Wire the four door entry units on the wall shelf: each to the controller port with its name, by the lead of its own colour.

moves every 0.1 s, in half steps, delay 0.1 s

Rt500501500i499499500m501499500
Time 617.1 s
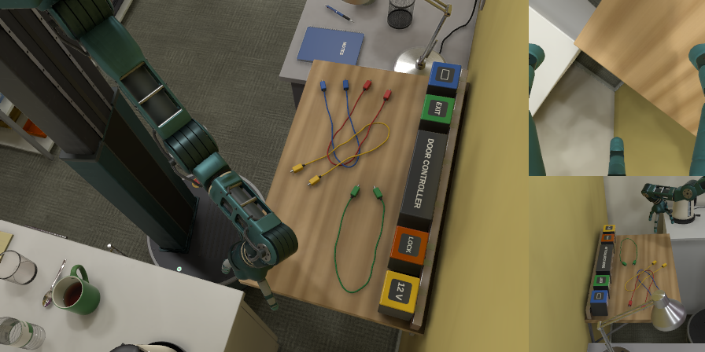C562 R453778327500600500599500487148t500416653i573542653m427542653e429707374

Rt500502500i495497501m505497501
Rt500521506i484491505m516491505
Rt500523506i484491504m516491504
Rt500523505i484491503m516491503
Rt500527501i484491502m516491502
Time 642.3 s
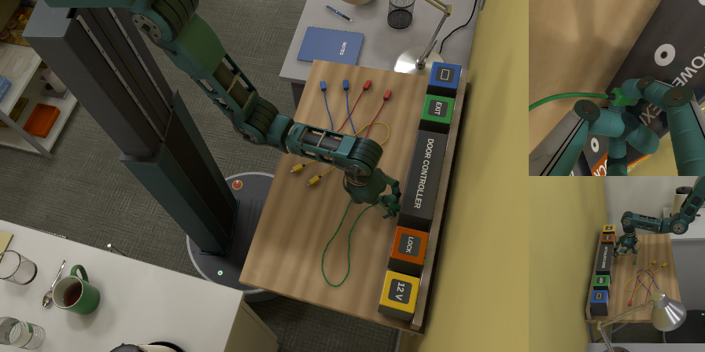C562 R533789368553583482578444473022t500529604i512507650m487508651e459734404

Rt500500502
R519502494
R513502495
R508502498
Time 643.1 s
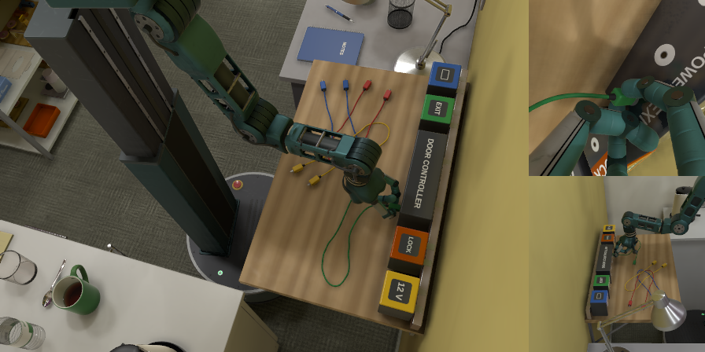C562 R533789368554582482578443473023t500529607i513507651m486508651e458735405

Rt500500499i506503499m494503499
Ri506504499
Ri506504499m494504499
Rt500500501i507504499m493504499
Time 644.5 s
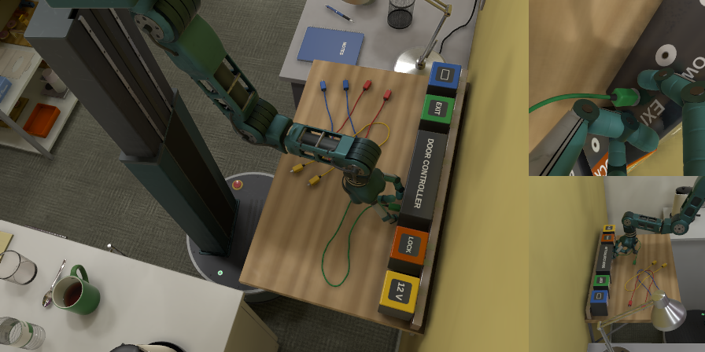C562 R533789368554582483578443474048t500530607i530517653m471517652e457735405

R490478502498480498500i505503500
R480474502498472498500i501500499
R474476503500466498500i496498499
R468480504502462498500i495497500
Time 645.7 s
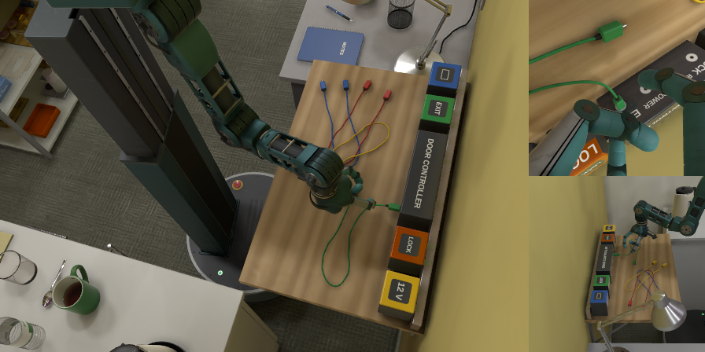C562 R512780374554580527571440536048t500530607i529517653m471517652e445739406

R471494508500462500500
R477494507500462500500
R480492504502468500500
R488494502502480500500
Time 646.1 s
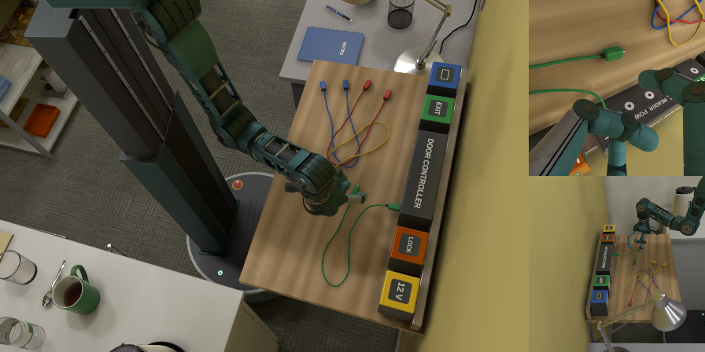C562 R506778375545579541559439553047t500529607i529517653m471517652e444738405

hold
hold
hold
R507510505500492500500
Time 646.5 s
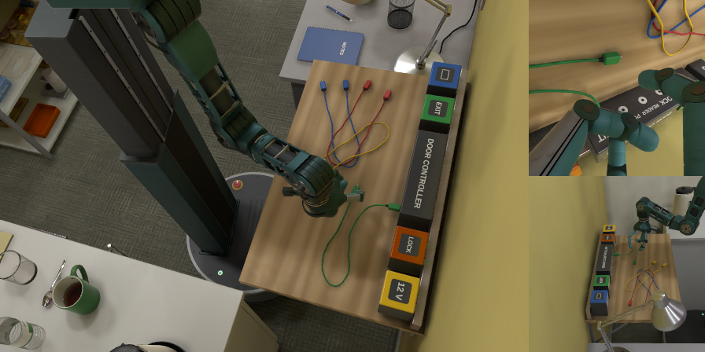C562 R505778375544579543557439554048t500530607i529517653m471517652e445738405

R516524509500482500500
R525540515500476500500
R529552521500474500500
R524560520500478498500
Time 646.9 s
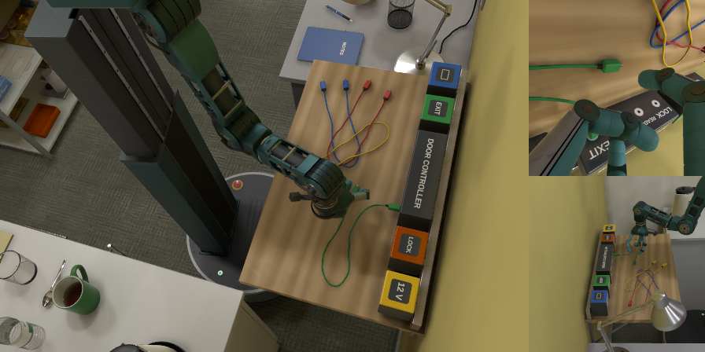C562 R510786379536579550548438563047t500529607i529517653m471517652e448738404

R517562515500486498500
R509550506498494500500
R502534502
R500518500
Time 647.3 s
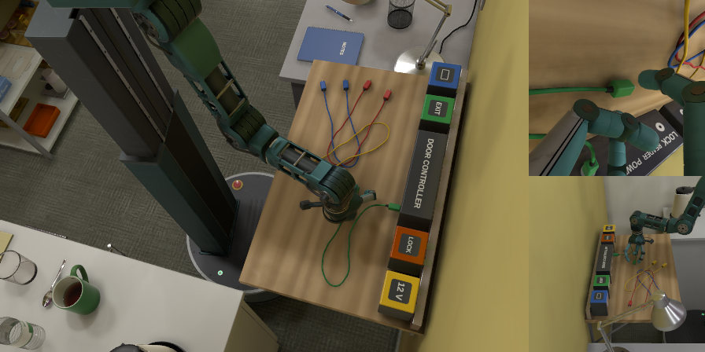C562 R512797381533579552543439566048t500530607i529517653m471517652e449737404

hold
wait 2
Ri494496502m506496502
Ri490494499m509495500
Ri489494498m510494499
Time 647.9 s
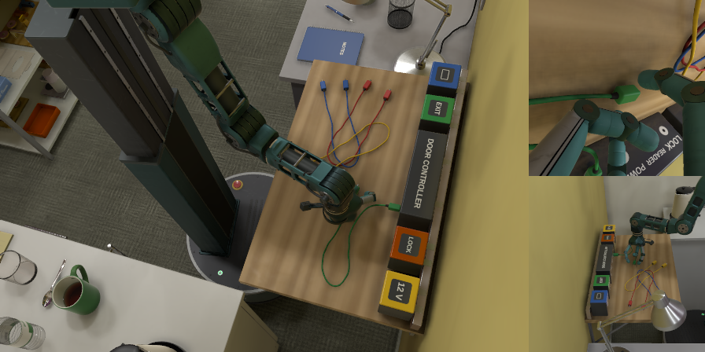C562 R512798381533579551543439566043t500530607i526515654m474515653e449737404

Ri488493496m512493497
Ri489494497m511494497
Ri490494497m511493496
Ri490494497m512493495
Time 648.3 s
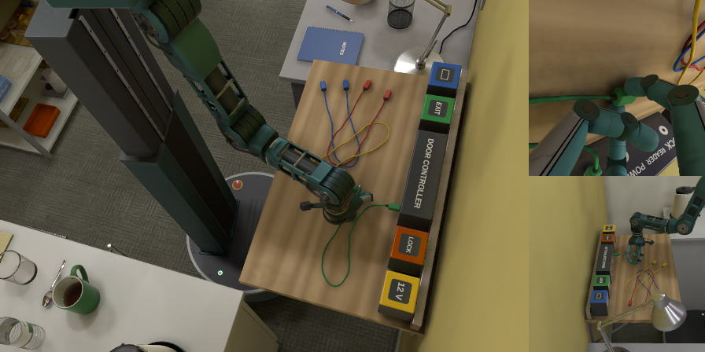C562 R512797381533579551543439566025t500529607i514508651m485509651e449737404

Ri489494496m512493494
Ri489494495
hold
hold
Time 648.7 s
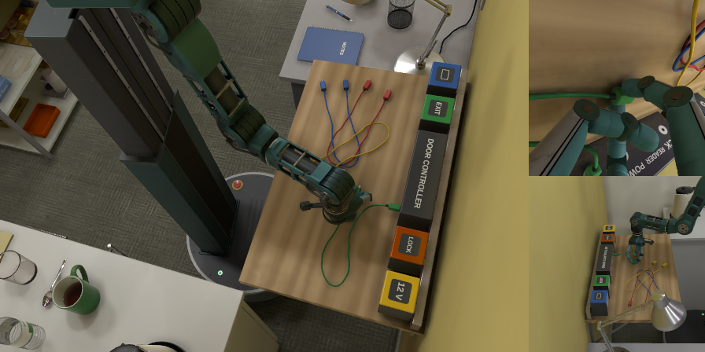C562 R512797381533579552543439566023t500529607i513507651m486508651e449737404

Rt500500499
R500500500
R500486502500500498500
R501466504501504496500
R502448512501516494500
R504438522501530494500
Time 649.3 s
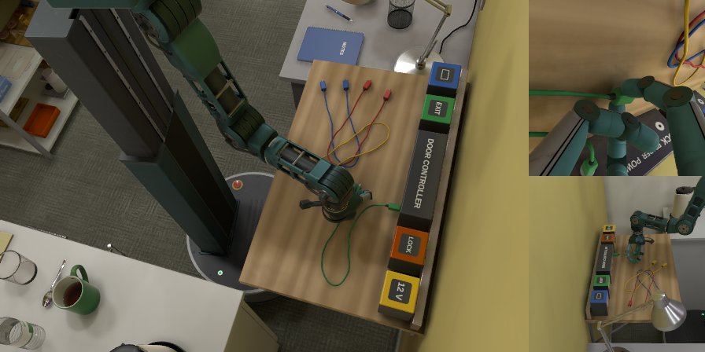C562 R512792381536578551544438565023t500529606i513507651m486508651e447738406

R511438535501536494500
R518442547503538493500
R526454560503536495500
R534464571503536495500
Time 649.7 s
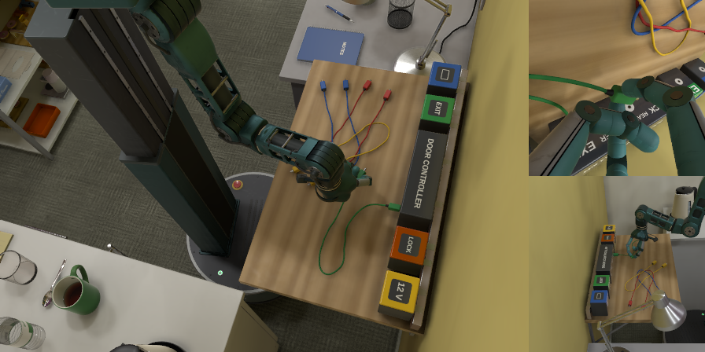C562 R515781388550576541555436553023t500529606i513507651m486508651e443740410

R538474580505538495500
R541482586505538497500
R544488589504538497500
R546494589504538499500
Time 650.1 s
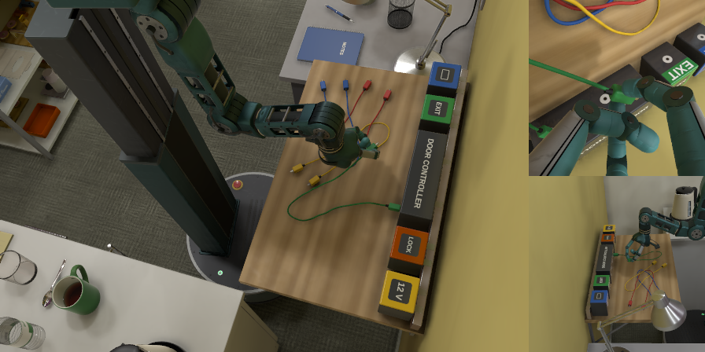C562 R525774406563574524567433532023t500529606i513507651m486508651e440740417

R548500586506538499500
R553504581506538501500
R556506575505538503500
R560510566503538504500
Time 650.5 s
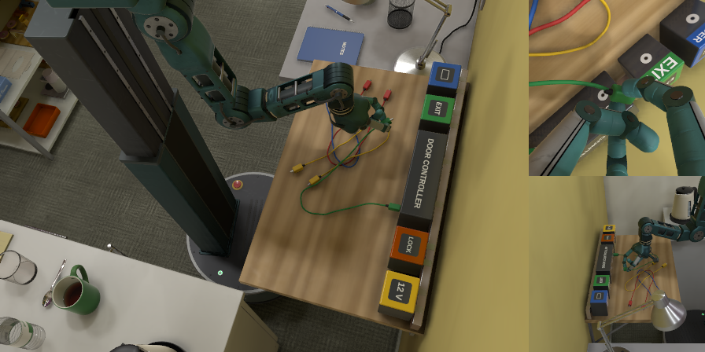C562 R535774424567574508573433511023t500529606i513507651m486508651e448739421

R561520551503538504500
R558528537503538504500
R545538524503538505500
R533544512503536505500
